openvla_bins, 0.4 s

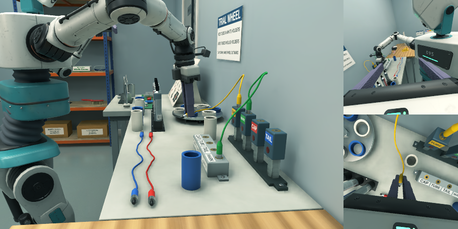R 63 -8 927, 11 95 30, 31 25 -91, 13. L -319 -368 1159, 30 43 -85, -95 12 -27, 128. Camera 306, 0 -97 -23

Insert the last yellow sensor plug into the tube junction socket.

133 120 108 143 133 92 0 128 128 128 128 128 128 255
